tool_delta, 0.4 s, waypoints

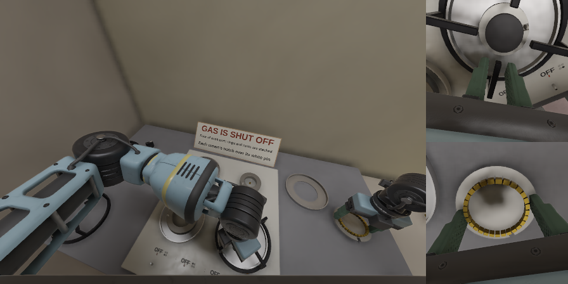R 474 529 169, 0 100 1, 90 0 -44, 85. L 58 490 108, 1 100 0, 47 -1 -88, 23. Base. Head 0 44. Camera 554, 0 69 73, 100 0 0

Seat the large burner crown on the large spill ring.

R500500493500500501484 L500500492
